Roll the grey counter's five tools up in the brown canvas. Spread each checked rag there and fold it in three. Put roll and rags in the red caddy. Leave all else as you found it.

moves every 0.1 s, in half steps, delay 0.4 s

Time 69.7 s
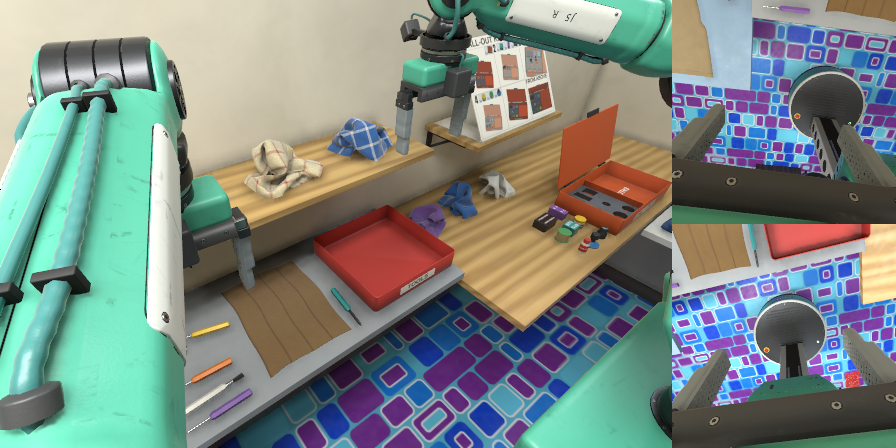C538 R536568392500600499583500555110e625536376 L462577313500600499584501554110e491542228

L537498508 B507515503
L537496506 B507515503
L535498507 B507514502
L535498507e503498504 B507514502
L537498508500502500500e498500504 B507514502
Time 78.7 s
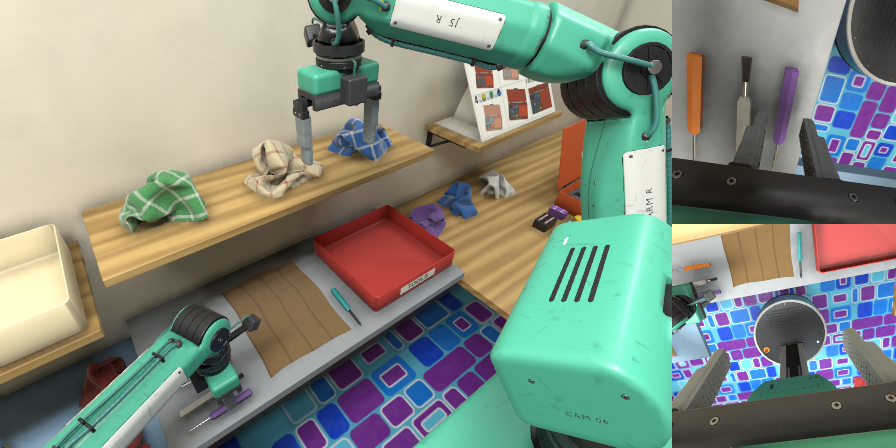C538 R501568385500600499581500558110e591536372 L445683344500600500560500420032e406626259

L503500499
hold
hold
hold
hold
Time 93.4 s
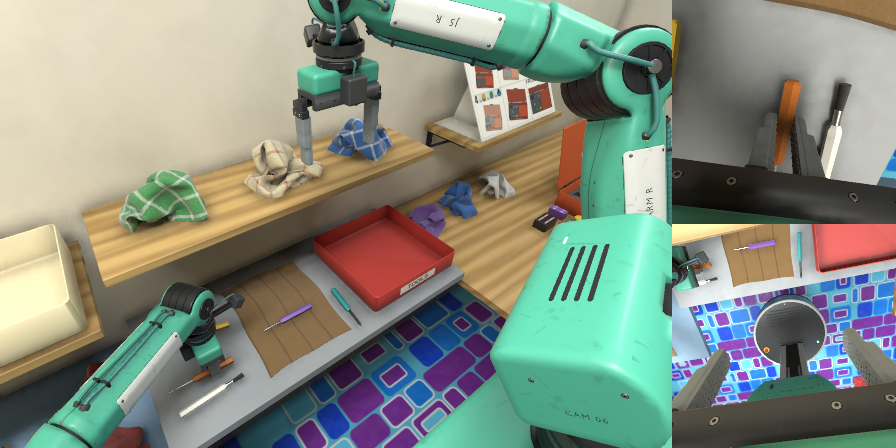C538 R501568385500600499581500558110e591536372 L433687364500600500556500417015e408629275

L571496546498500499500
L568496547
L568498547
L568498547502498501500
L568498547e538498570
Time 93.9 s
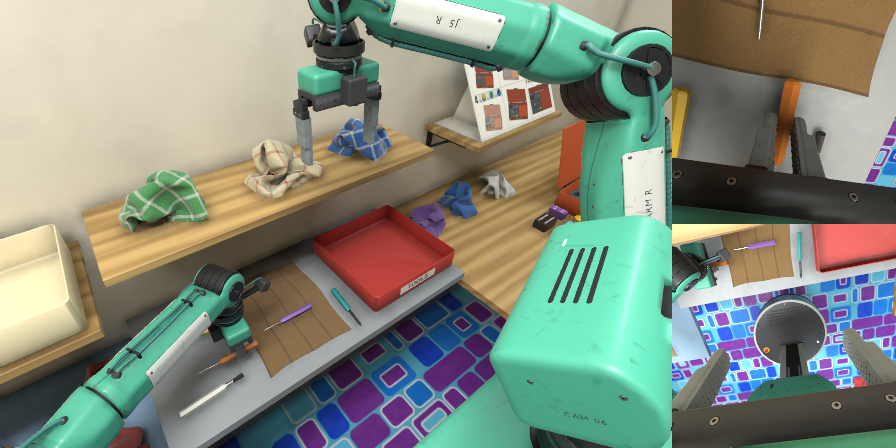C538 R501568385500600499581500558110e591536372 L449685374500600500556500417015e412628290

L565500548e540496569
L556500548
L546500542500500500500
L530500534
L516502522
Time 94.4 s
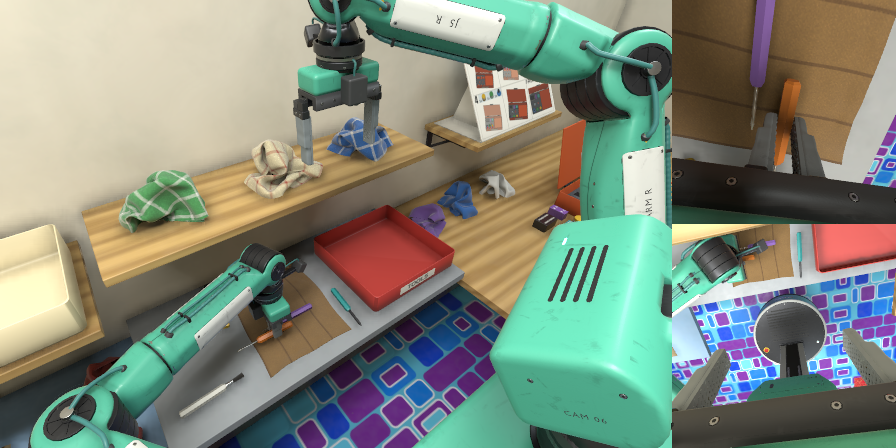C538 R501568385500600499581500558110e591536372 L465685386500600500557500418015e419629305

L505500512
L500500504
hold
hold
hold
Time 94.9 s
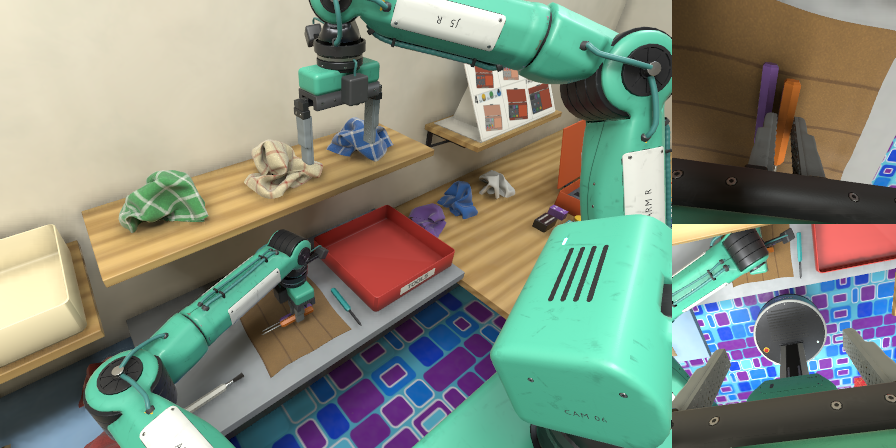C538 R502568385500600499581500558110e591536372 L476685397500600499556499417015e427629317

hold
hold
hold
L499498497
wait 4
L504500497
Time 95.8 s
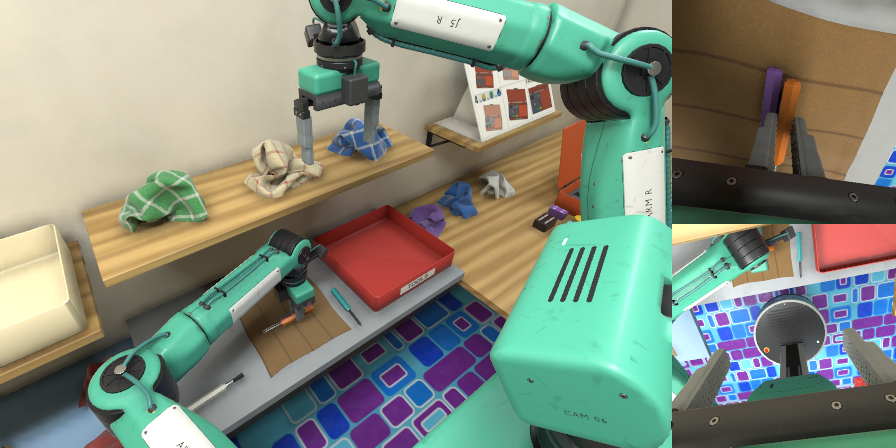C538 R502568385500600499581500558110e591536372 L475686398500600500556500417015e428629318

L504502497
L501504498
hold
L501502498
L502502496
L502502496
L501500498
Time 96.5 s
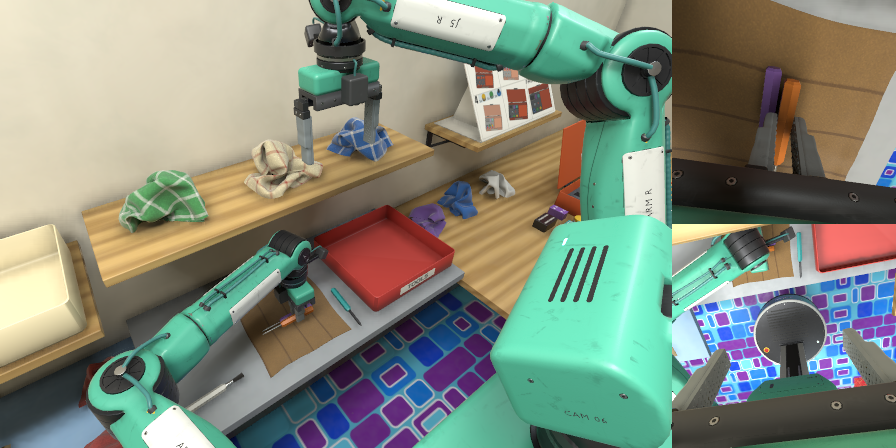C538 R502568385500600499581500558110e591536372 L475687398500600500556500417015e428630318

hold
hold
hold
hold
hold
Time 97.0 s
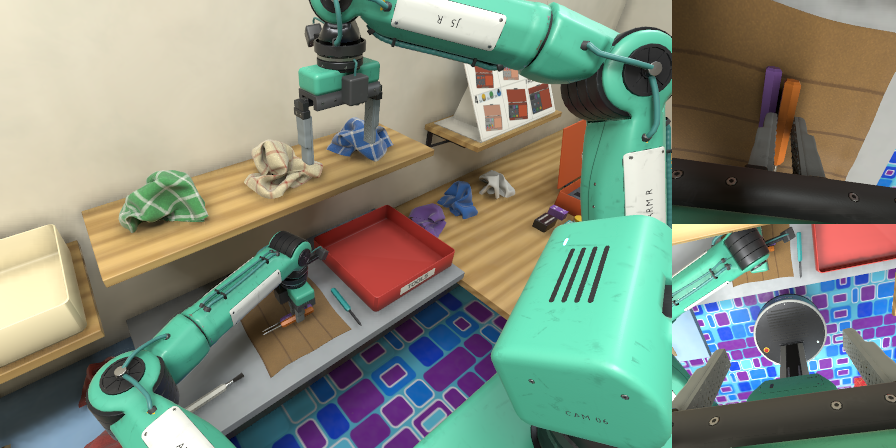C538 R502568385500600499581500558110e591536372 L475687397500600500556500417015e428630317

L501500498500500500510
L501500498500500500509
hold
hold
hold
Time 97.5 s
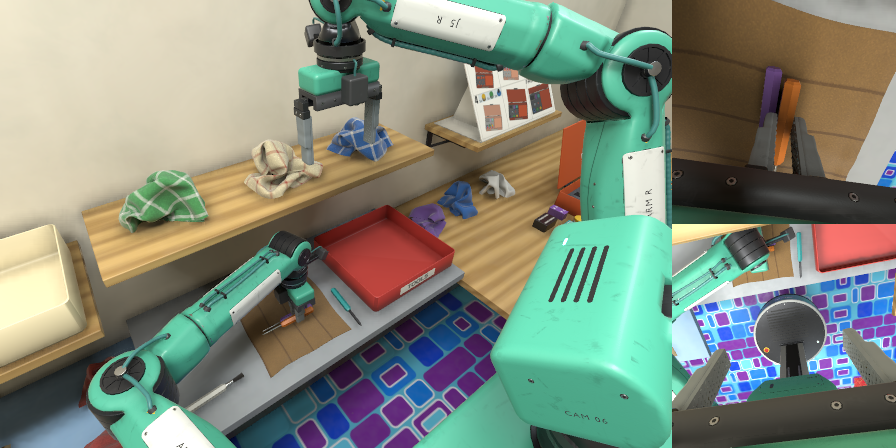C538 R502568385500600499581500558110e591536372 L475687397500600500556500417015e428630317

hold
hold
hold
L499498497
L497498496
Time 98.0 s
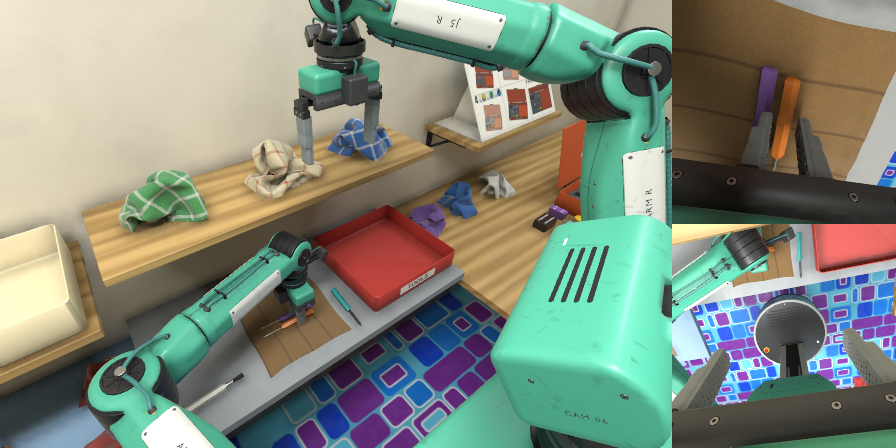C538 R502568385500600499581500558110e591536372 L475687397500600500556500417024e428630317

L491496491
L482492486502502496510
L470490480506502492500
L458490473509504487500
L448492470511506483500
L442492472513506480500
L440494477511506479500
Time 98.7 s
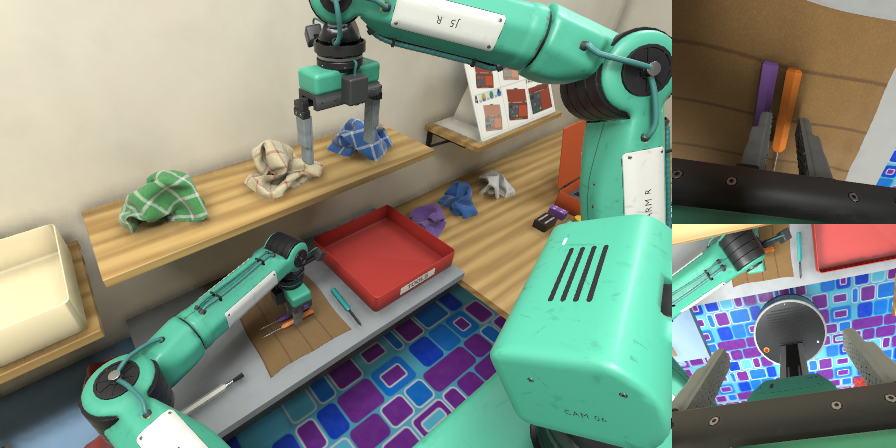C538 R502568386500600499581500558110e591536372 L472686395502600501556500417034e424630312

L437496482510508481500e474514441
L434496488511508483500
L431496489510508485500
L429496492507508486500
L431496498507508486500
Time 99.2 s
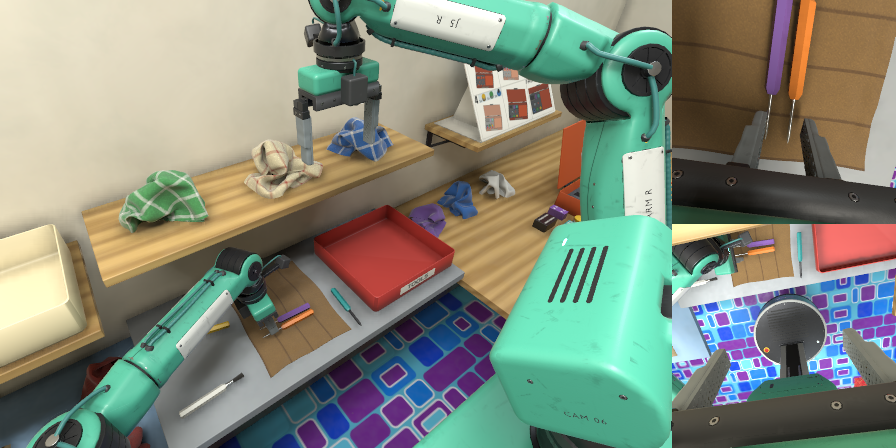C538 R501568385500600499581500558110e591536372 L458684389518598510551499414034e415635296

L434496506507508488500
L436498509505508491500
L447498515503506495500
L500500500500500500500
hold
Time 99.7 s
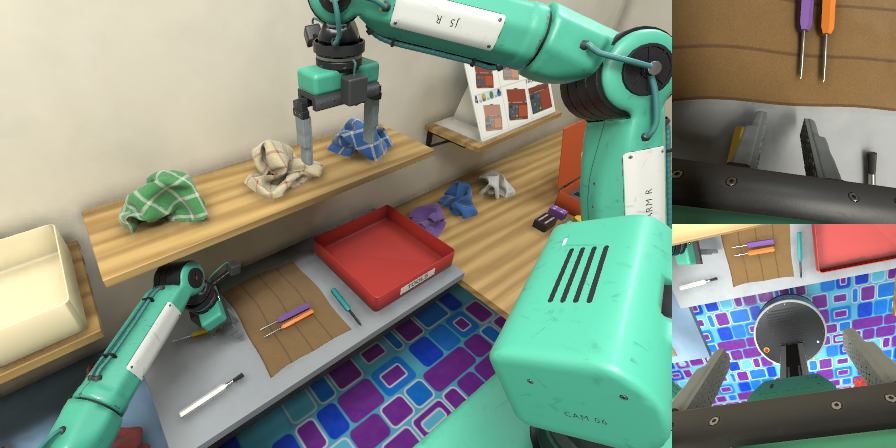C538 R501568385500600499581500558110e591536372 L437684386535592516543500410034e411639285

hold
hold
hold
hold
Le504516505
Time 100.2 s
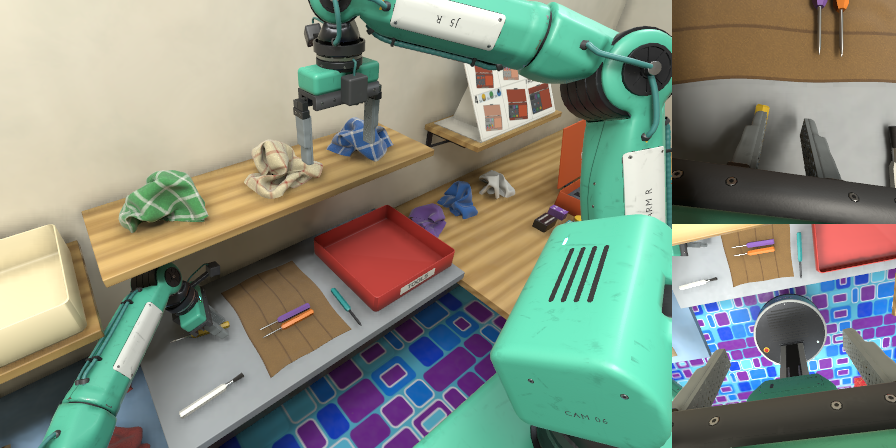C538 R501568385500600499581500558110e591536372 L432685387538591516541499409034e412640285

Le510538507
Le514552512
Le518556514
Le521558516
L504498497e523554517
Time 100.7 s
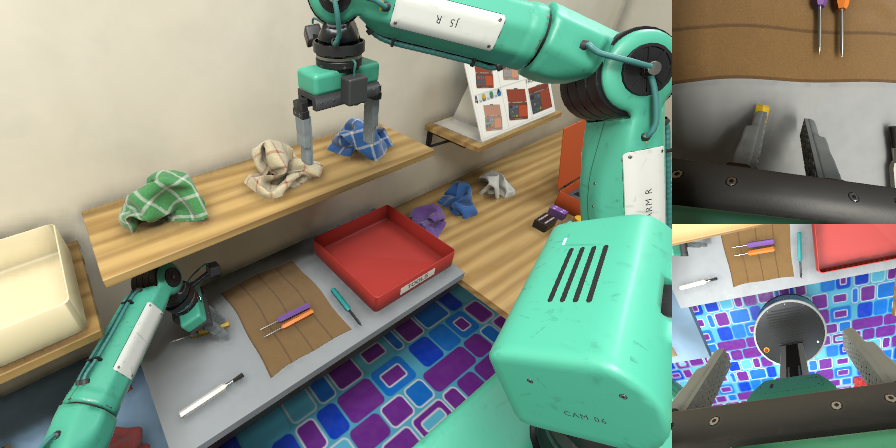C538 R501568385500600499581500558110e591536372 L432685387538591516541499409034e412643285

Le525552518
Le527552521
Le527546521
hold
hold
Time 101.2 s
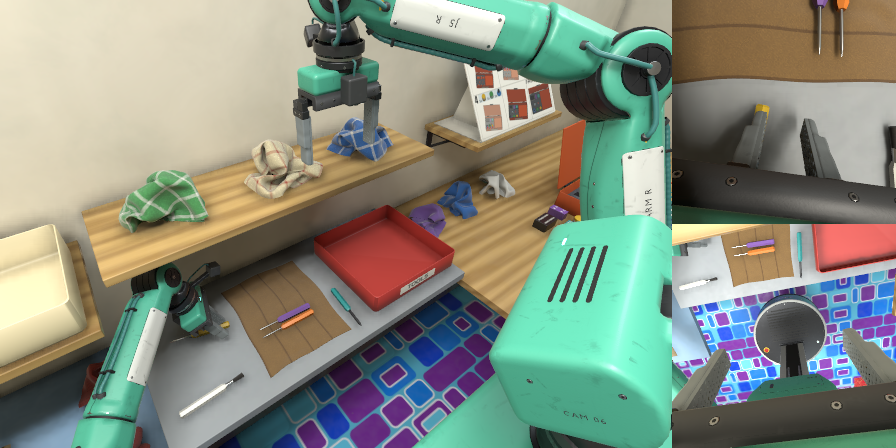C538 R501568385500600499581500558110e591536372 L432685387538591516541499409034e416656288

L503498499
hold
hold
L500498500
L497498501503500504500
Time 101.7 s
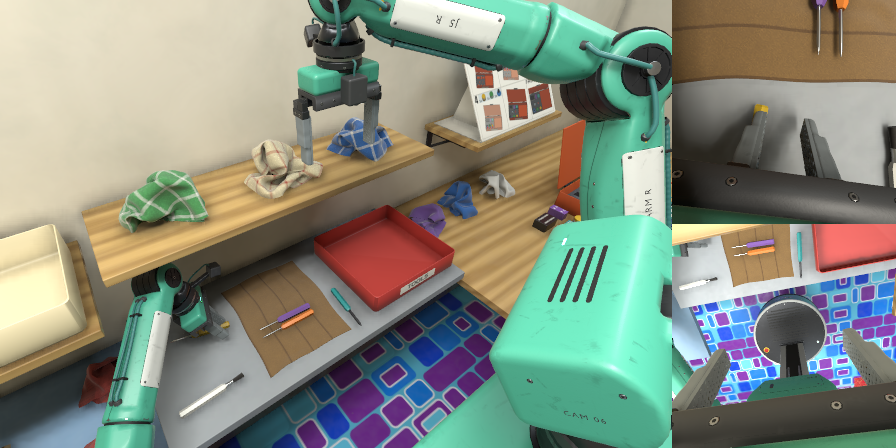C538 R501568385500600499581500558110e591536372 L432685387538591516541499409034e421664290

L492496503504502509500
L487496502507502513500
L482496504511500517500
L477498506512500520500
L477500506510502519500
L478504507511502517500
L484508505507500513500
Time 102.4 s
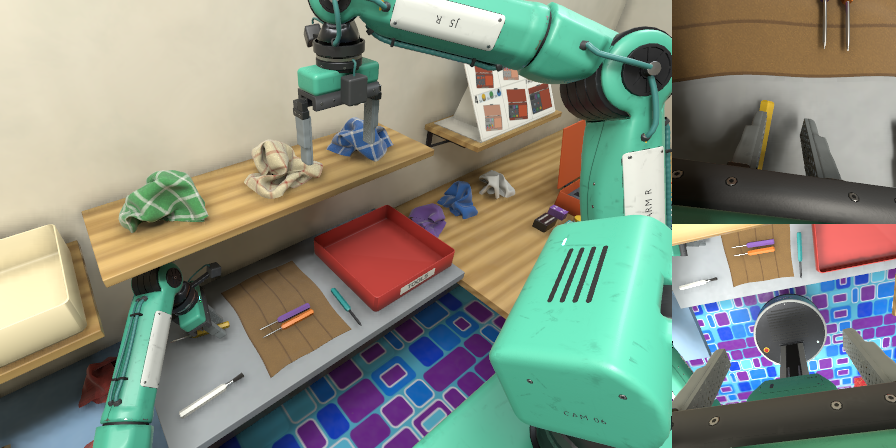C538 R501568385500600499581500558110e591536372 L430684388533593518540504408034e420664290

L490512502503500506500
L496512500503500504500
L500510500
L502506501
hold
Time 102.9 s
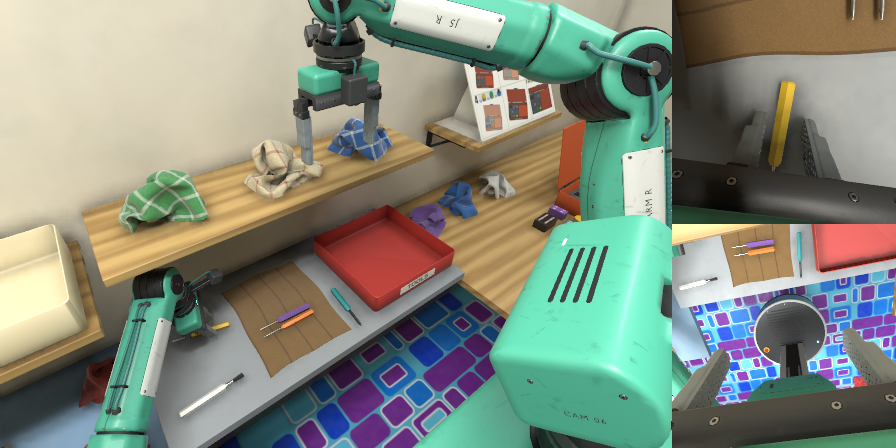C538 R501568385500600499581500558110e591536372 L424686390518595527537519409034e419663286

hold
hold
hold
hold
L504498500
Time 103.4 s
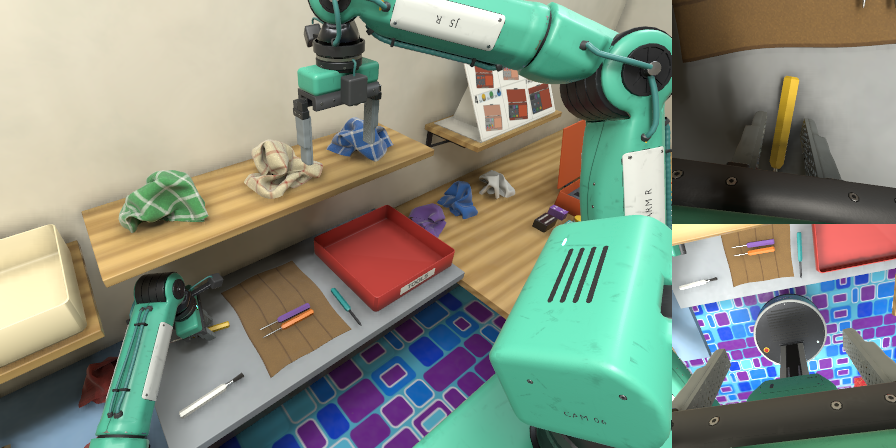C538 R501568385500600499581500558110e591536372 L423689390516595528537521409034e419664285

hold
hold
hold
L503498499500500500473
hold
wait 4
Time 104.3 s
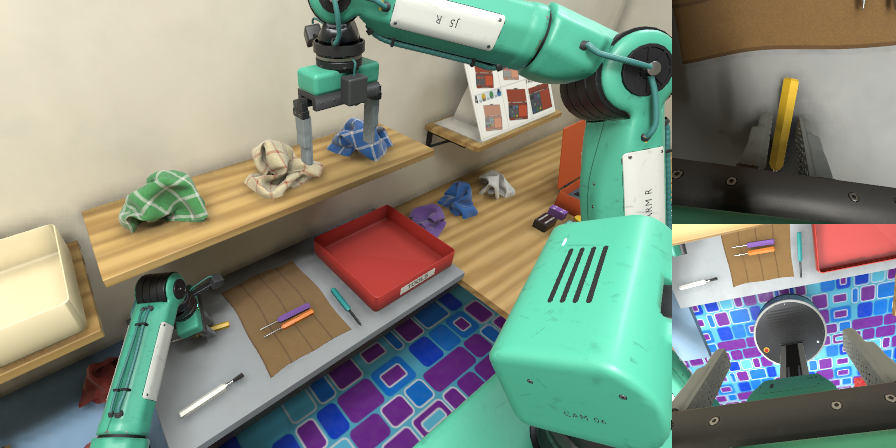C538 R501568385500600499581500558110e591536372 L423689390517595528537520409015e419665285

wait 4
L504496497
L506494497
L515490490
L525488484498498499500
L535486476496496498500
L546486468494494494500
L554490463492490494500
L559492461490490493500
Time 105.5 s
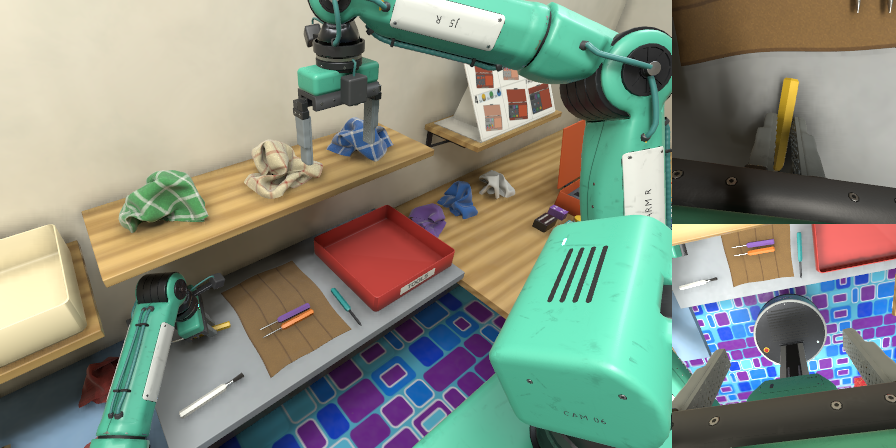C538 R501568385500600499581500558110e591536372 L425687388516595528537520410015e419665284

L565494467490490493500
L569494477490490493500
L569496494490490493500
L570498510492492494500
L569498519493494496500
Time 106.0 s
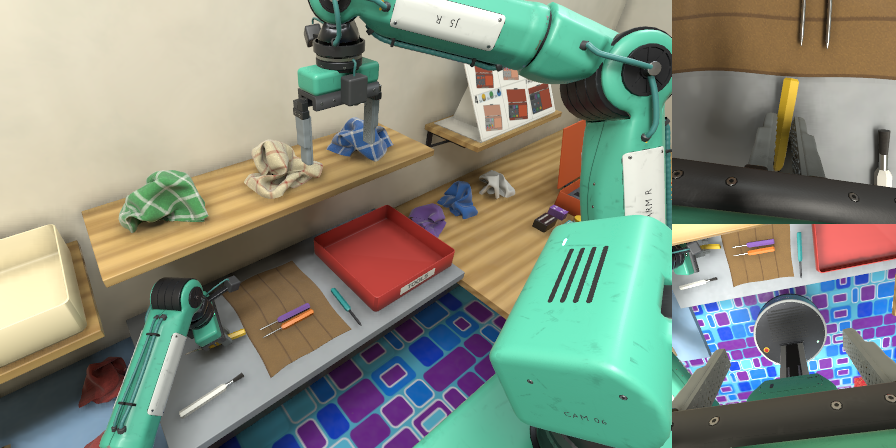C538 R501568385500600499581500558110e591536372 L437685380519595524545514412015e419667280

L569498523495496497500
L568498525496496495500
L566498526496494495500e517494545
L555498524e507478538
L545498526e509484534
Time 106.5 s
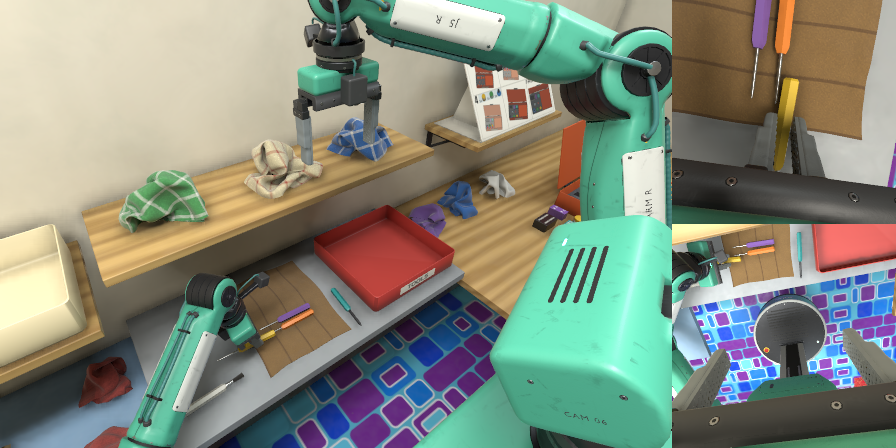C538 R501568385500600499581500558110e591536372 L457685381522596518553504415015e424670290

L538500527500500500500
L534502525
L529500522
L522498518
L514498512
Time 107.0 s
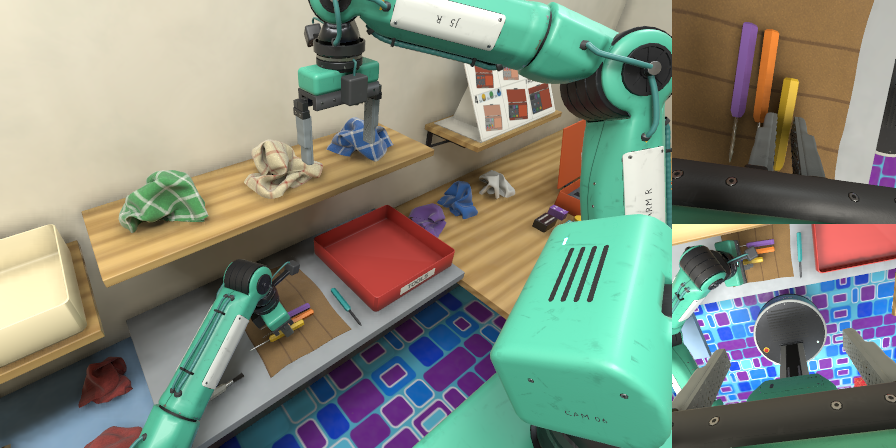C538 R501568385500600499581500558110e591536372 L471685387524596517555500417015e426668298

L509498505
L504500500
hold
hold
hold
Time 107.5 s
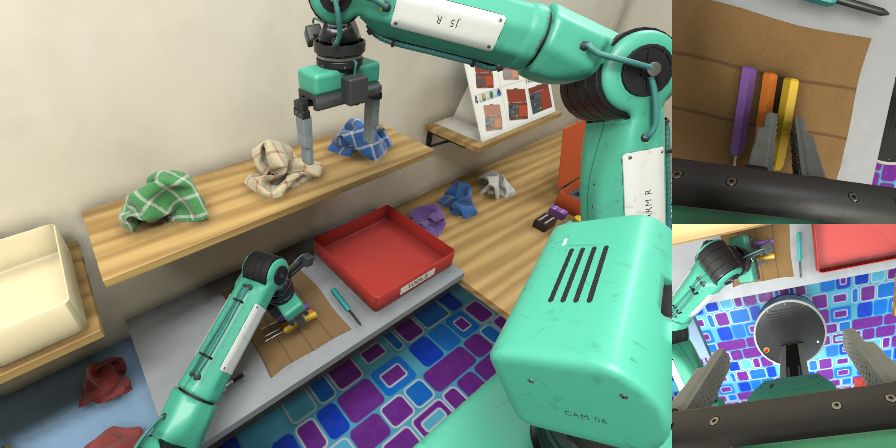C538 R501568385500600499581500558110e591536372 L478685393524596516556500417015e430668305

hold
hold
L499498497
hold
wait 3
L502498501
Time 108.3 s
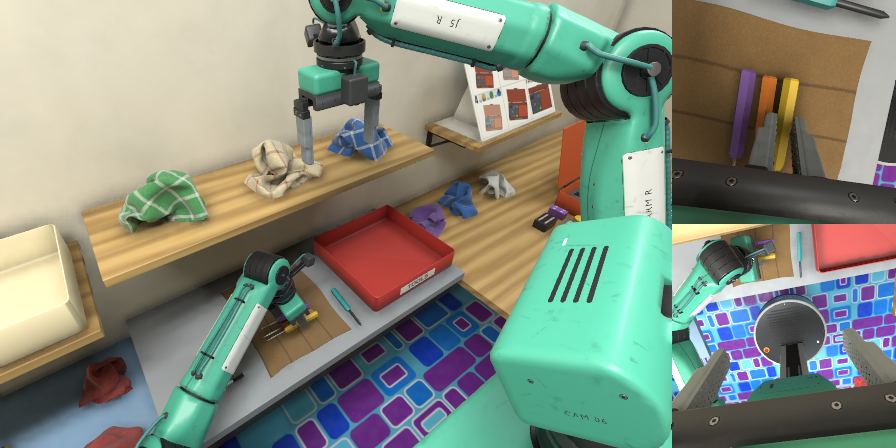C538 R501568385500600499581500558110e591536372 L478686393524596516556500417015e430668305

L501498503
L499500502
hold
L500498500
hold
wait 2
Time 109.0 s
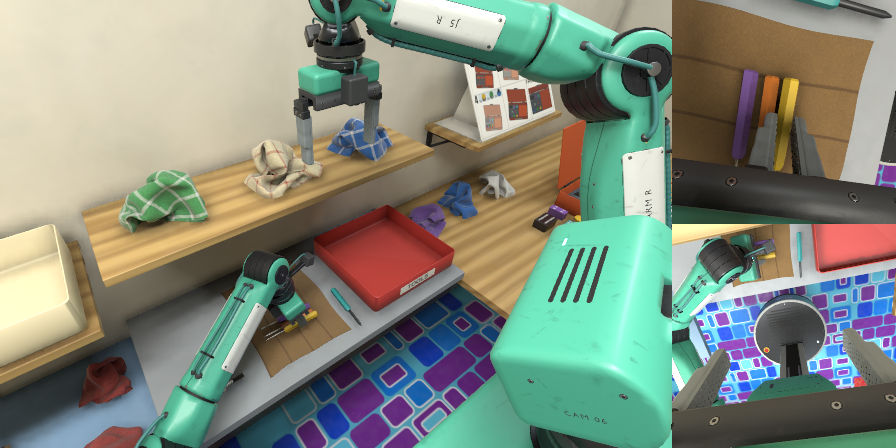C538 R501568385500600499581500558110e591536372 L478686394524596516555500417015e431668305

L501498498500498500511
hold
L501498498500500500500
hold
hold
hold
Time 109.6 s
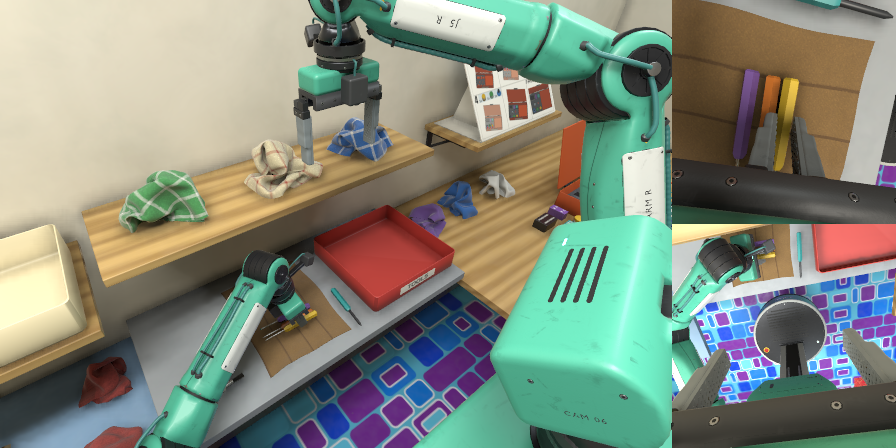C538 R501568385500600499581500558110e591536372 L478686394524596517556500417018e431668305

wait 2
L503500499500500500540
L502498501500500500540
L500498500500500500534
L501498498
hold
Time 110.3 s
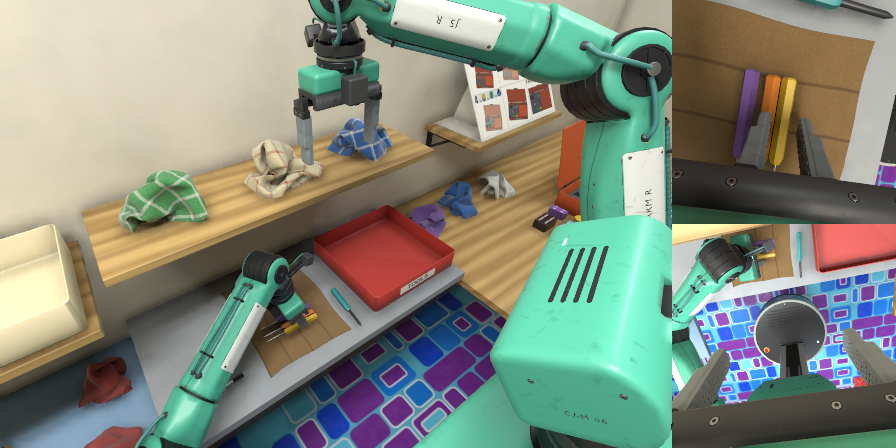C538 R501568385500600499581500558110e591536372 L478686394524596517556500417026e431668305

hold
L500498500
L498498504
L496496507
L494496511
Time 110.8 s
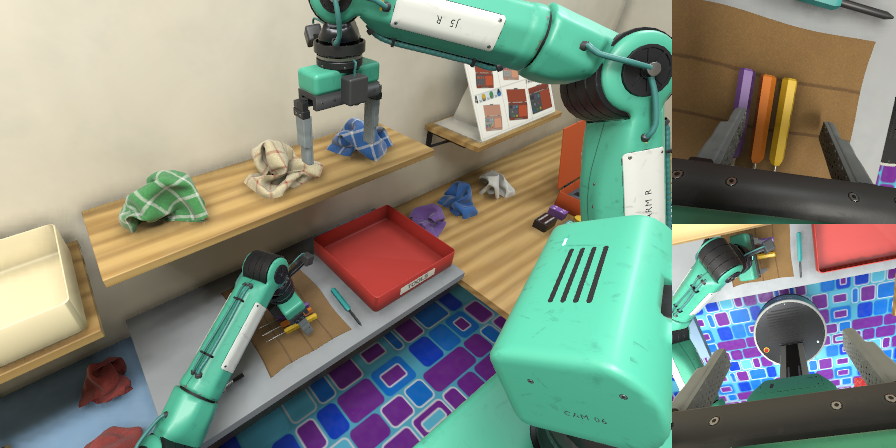C538 R501568385500600499581500558110e591536372 L478686394524596516556500417072e431668305

L494498511
L494502511
L496504507
L497508505
L499510502
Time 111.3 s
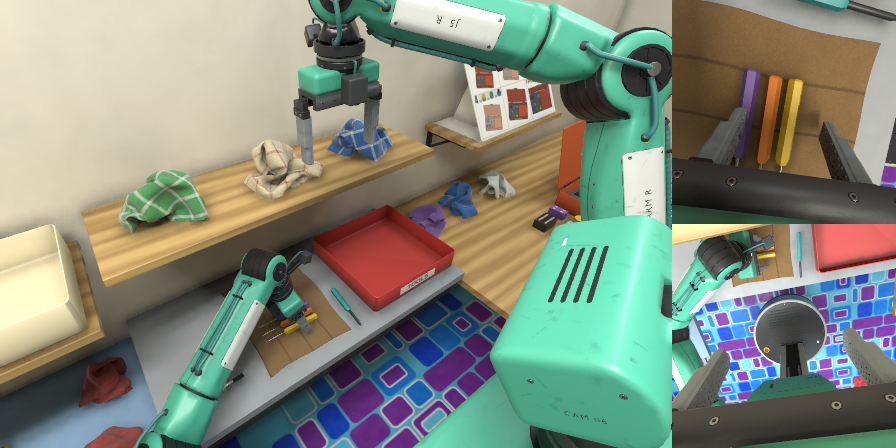C538 R501568385500600499581500558110e591536372 L476686396524596516556500417072e431667307

L500510500
L501508498
hold
L503500499
hold
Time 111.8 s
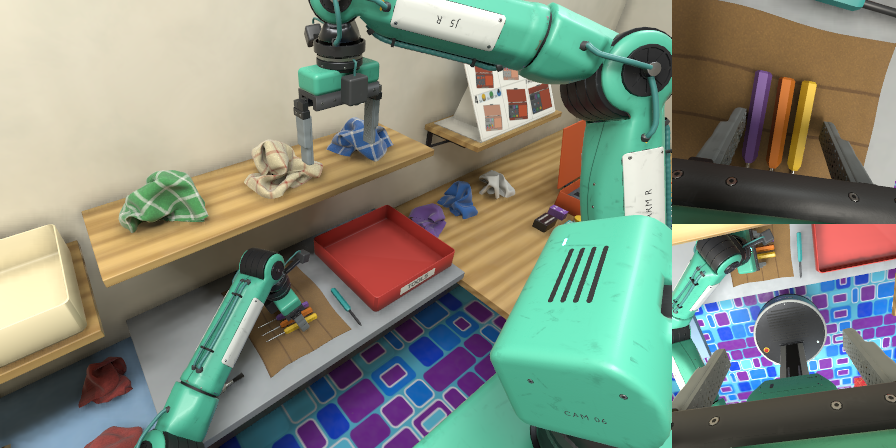C538 R501568385500600499581500558110e591536372 L475688398524596516556500417072e431668307

hold
hold
L501498498500500500493
hold
hold
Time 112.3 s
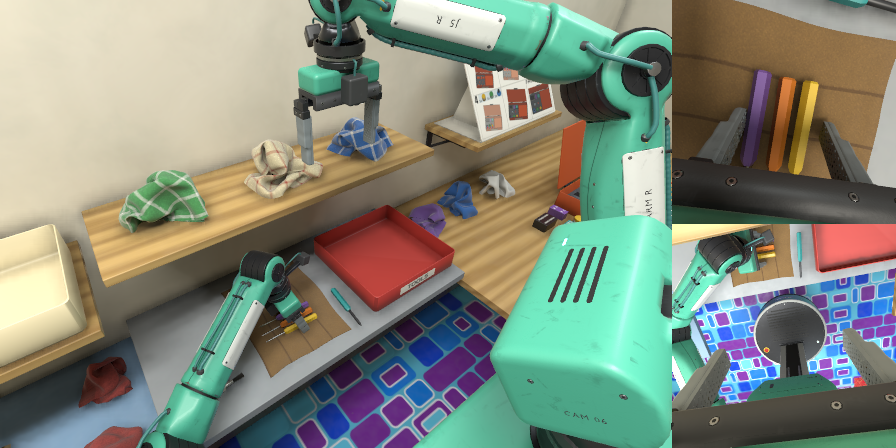C538 R501568385500600499581500558110e591536372 L475689398524596516556500417072e432668307

hold
L501498498500500500494
hold
hold
hold
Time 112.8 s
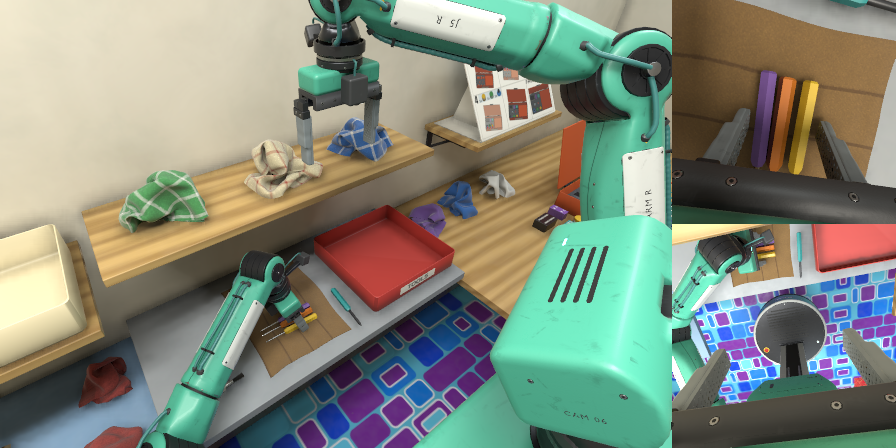C538 R501568385500600499581500558110e591536372 L475689398524596516556500417065e432668307

L503498499500500500494
hold
hold
hold
L501498498502500501495
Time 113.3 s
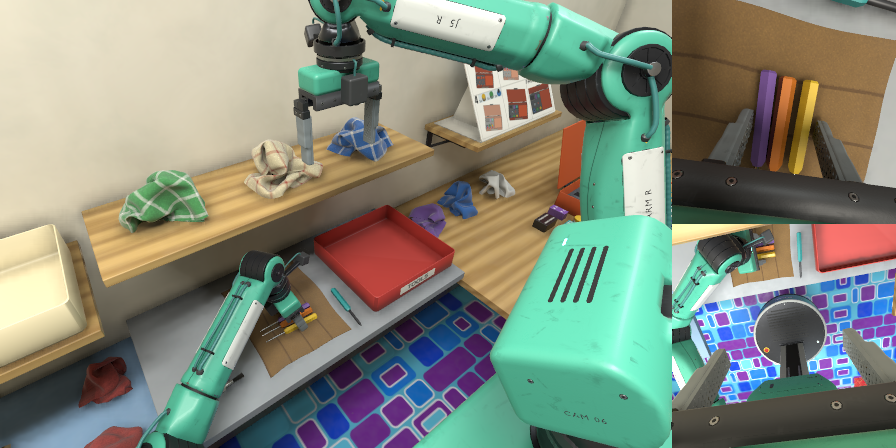C538 R501568385500600499581500558110e591536372 L475689398524596516556500417053e432668307

hold
hold
hold
hold
hold
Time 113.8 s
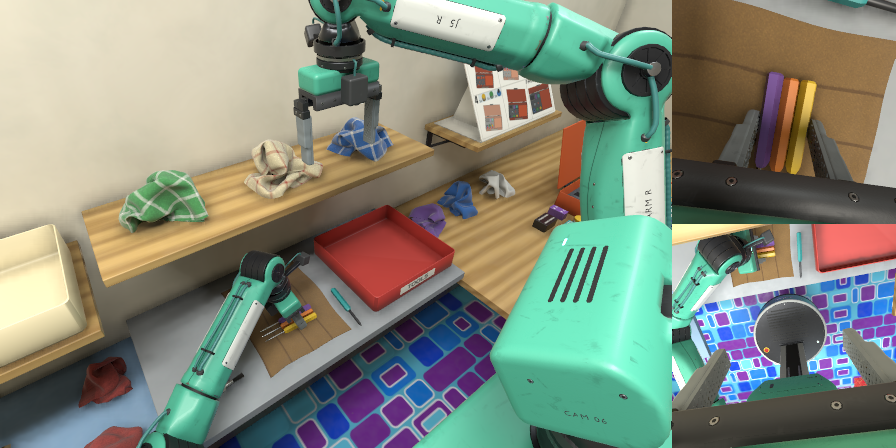C538 R501568385500600499581500558110e591536372 L475689398524596517556500417048e431668306

hold
hold
L500498500500500500509
hold
L503498499
hold
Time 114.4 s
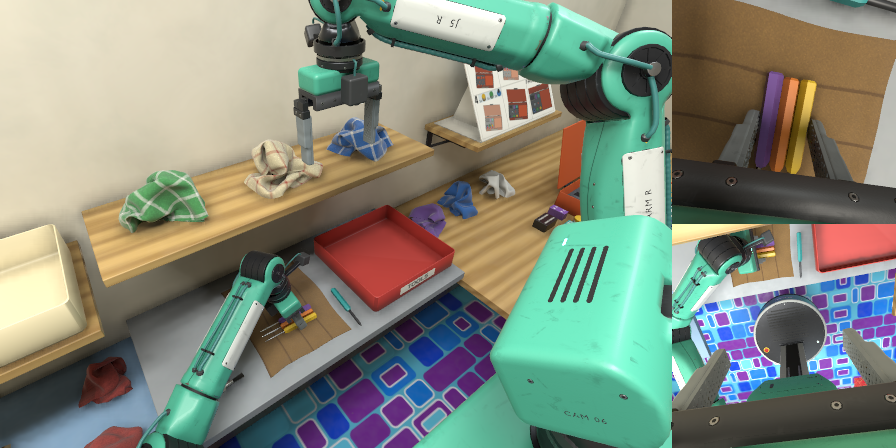C538 R501568385500600499581500558110e591536372 L475689398524596517556500417048e431668306

hold
hold
hold
hold
hold
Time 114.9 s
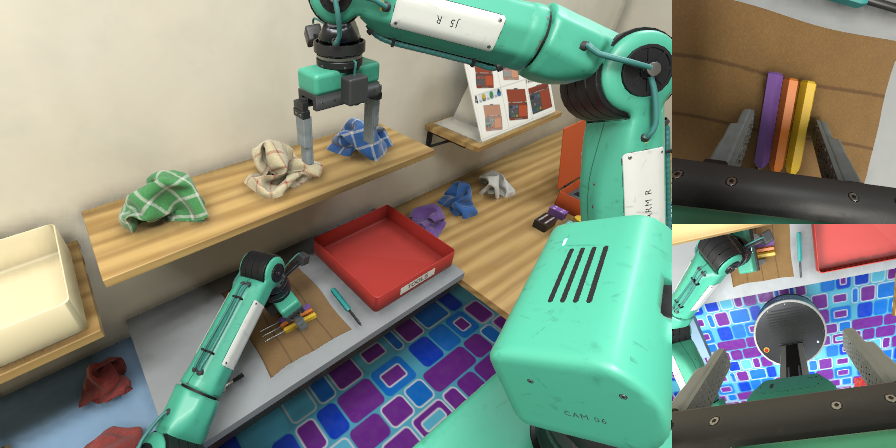C538 R501568385500600499581500558110e591536372 L475689398524596517556500417057e432668306

hold
L501496498
L499494497
L497486494
L494482490499500502477
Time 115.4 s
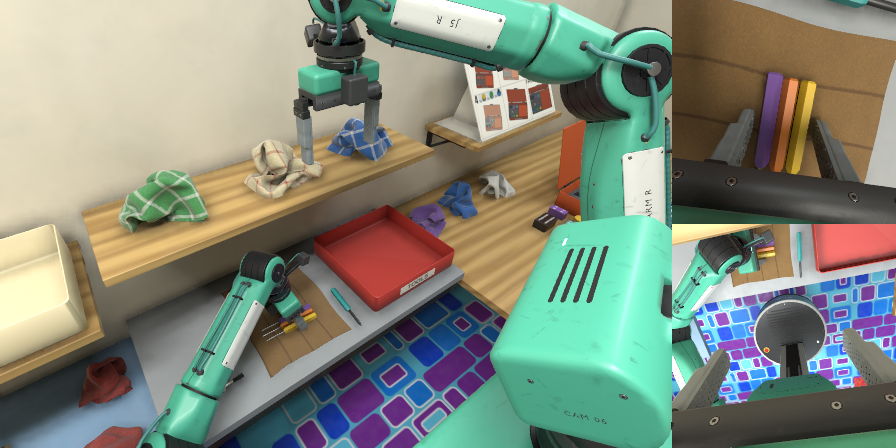C538 R501568385500600499581500558110e591536372 L475689398524596517556500417057e432668306

L484480483
L476480472
L466486457497498501500
L458490446496496503500
L453492439
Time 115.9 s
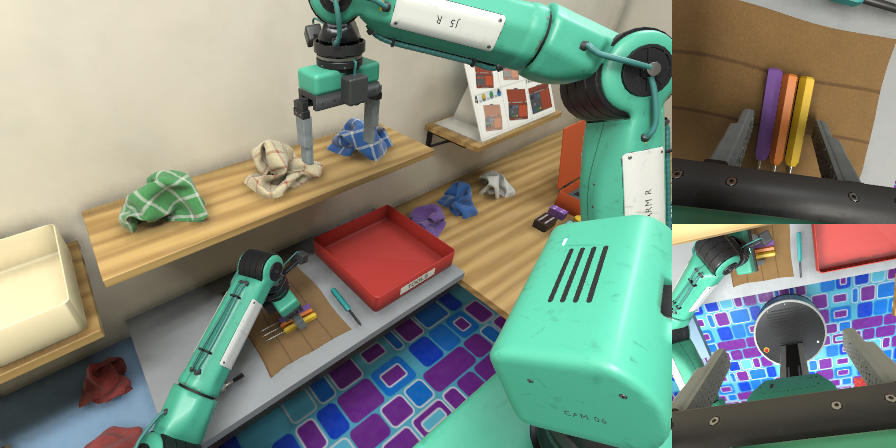C538 R501568385500600499581500558110e591536372 L474687397524596517556500417052e431667306

L450494437498498504500
L450494437497498505500
L450494437496496503500e465476434
L450496437496496503500e461464428
L450496437e469472430
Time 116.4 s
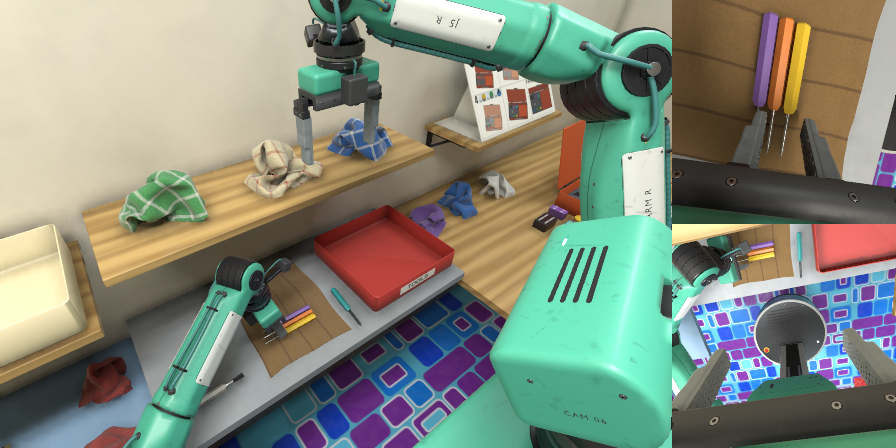C538 R501568385500600499581500558110e591536372 L464684385522596515558500418034e424666295

L450496437499498502500
L449498439499496502500
L452498441496496503500
L455498444
L460496452499498502500
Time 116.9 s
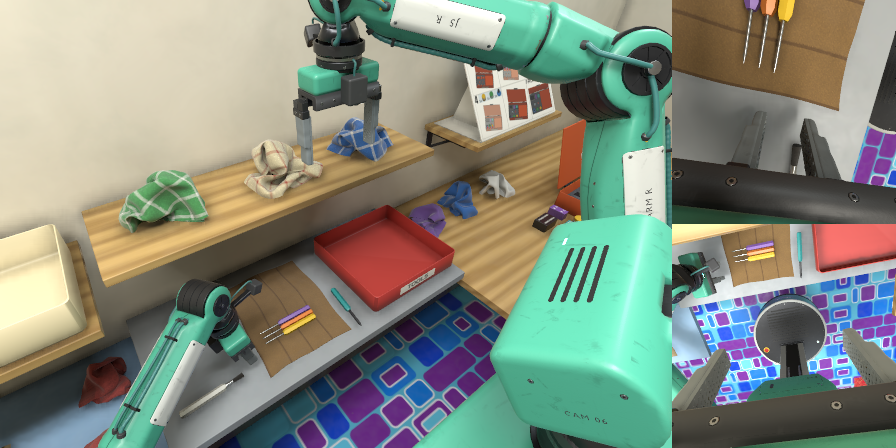C538 R501568385500600499581500558110e591536372 L449683367519597514560500420034e415660275

L469498461499498502500
L480500474
L491498486
hold
hold
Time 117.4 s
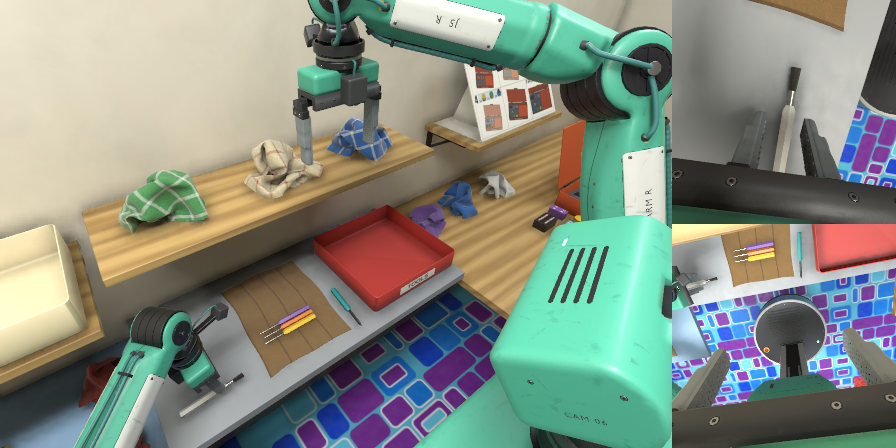C538 R501568385500600499581500558110e591536372 L436683352517598513562500422034e411657257

hold
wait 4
R504500500
R504506502
R503518506499500497500
R502530510499500493500e486516527
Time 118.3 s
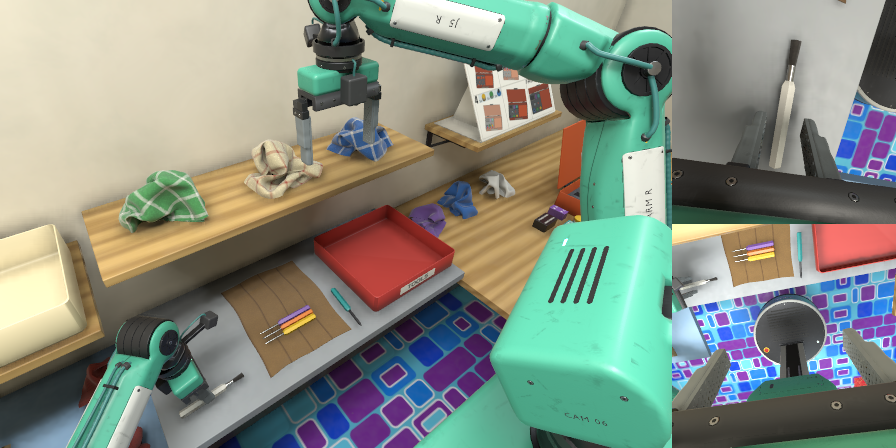C538 R501568385500600499581500558110e591536372 L433683348516598513562500422034e411656253

R501542516500498491500e484524539 L502498501
R500554521500498491500e484530543
R502564522501498489500e483536550
R503574520502498488500e481542558
R502582522504496488500e481550562
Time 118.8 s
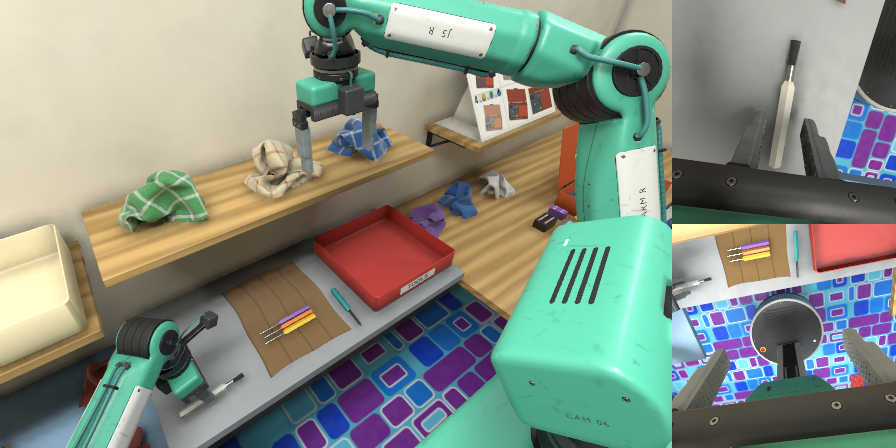C538 R501575388505600499581496559110e589539377 L433683348516598513562500422034e411656253

R504590522503496490500e481558567
R505594521503496490500e481566569
R507598522505494491500e483574570
R507600517506492494500e484584569
R508600515505494498500e490590567
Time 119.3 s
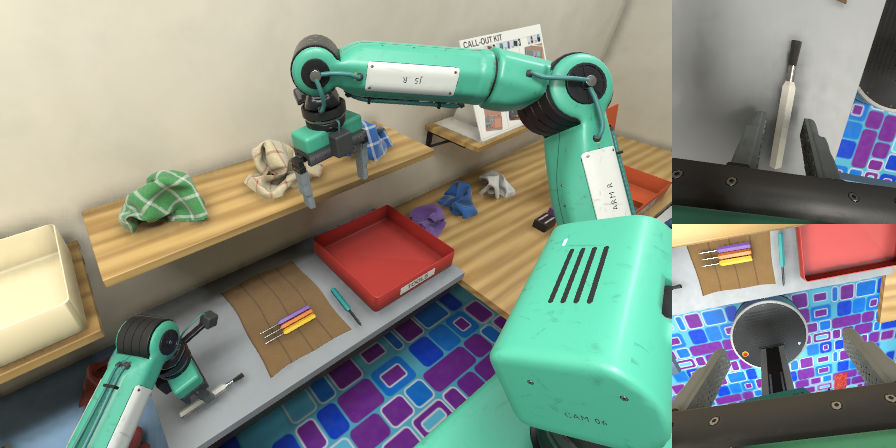C538 R501597394516599502578486561110e585551393 L433683348516598513562500422034e411656253

R509598514504494500500e493596564
R509596509505494503500e495602561
R508592506506496506500e499604554
R509588505506498510500e504604548
R510582503507500513500e510606541
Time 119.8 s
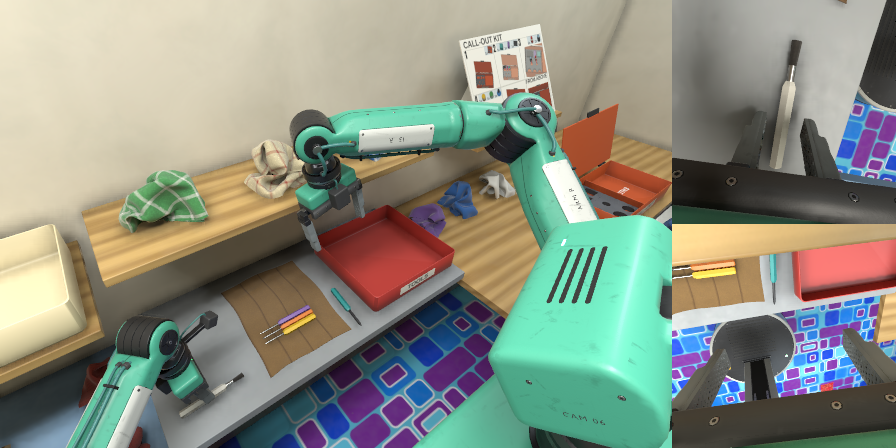C538 R502622398520598507574480564110e583568408 L433683348516598513562500422034e411656253

R511574501506502514500e514606534
R511568501506504514500e517602527
R512562502505504516500e523596521
R512554502505506516500e526590516
R512546502505508516500e522586509 Le502504505
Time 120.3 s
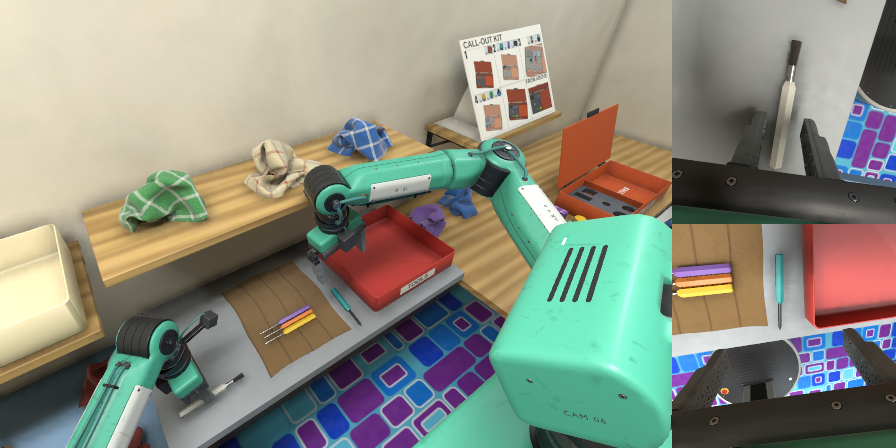C538 R504649400511598514575483564110e585602424 L433683348516598513562500422034e411656253

R511540501505508516500e522580505 Le502502505
R512534499503508515500e521570502
R513528500504508514500e522560501 Le500498504
R512522502503508511500e523552499
R511516501503506511500e515538497 L503496499
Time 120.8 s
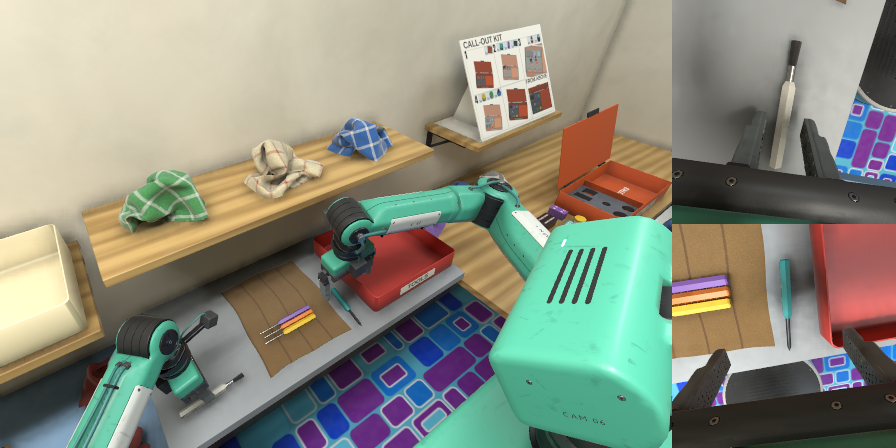C538 R506663400498598518580491559110e590623427 L433683348516598513562500422034e411656253

R509514500503506508500e513530498
R506508501502504505500e506524497
R504504500501502503500
hold
hold
